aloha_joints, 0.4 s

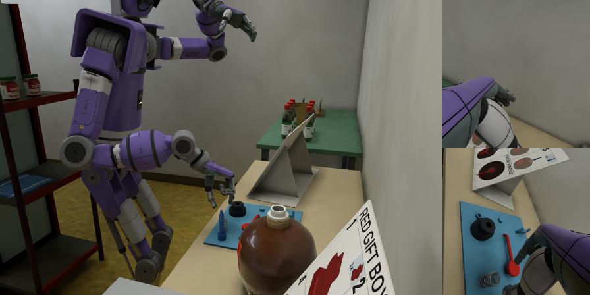R joints -3 23 0 119 21 -60 -24, 366 -250 106, 14 -24 -96, 86 50 -1, 24, tips 15 20 125, 15 73 126, 6 43 74, -10 40 66. L joints 96 42 -39 134 71 -93 118, 397 30 607, 15 -77 -63, -96 -27 11, 96, tips 15 12 123, 21 -106 124, 4 -106 125, -13 -107 122. Torso joints 509. Base. Camera 457 -1159 572, -10 95 -30, 100 10 -1
[1.682, 0.728, -0.688, 2.332, 1.244, -1.629, 2.051, 1.00, 0.015, 0.012, 0.123, 0.021, -0.106, 0.124, 0.004, -0.106, 0.125, -0.013, -0.107, 0.122, -0.053, 0.399, -0.007, 2.076, 0.365, -1.040, -0.424, 0.25, 0.015, 0.020, 0.125, 0.015, 0.073, 0.126, 0.006, 0.043, 0.074, -0.010, 0.040, 0.066, 0.509, 0.000, 0.000, 0.000]

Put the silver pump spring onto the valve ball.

[1.682, 0.728, -0.688, 2.332, 1.244, -1.629, 2.052, 1.00, 0.015, 0.012, 0.123, 0.021, -0.106, 0.124, 0.004, -0.106, 0.125, -0.013, -0.107, 0.122, -0.051, 0.366, -0.028, 1.939, 0.357, -0.912, -0.477, 0.24, 0.015, 0.022, 0.124, 0.015, 0.072, 0.125, 0.007, 0.043, 0.074, -0.010, 0.040, 0.065, 0.509, 0.000, 0.000, 0.000]
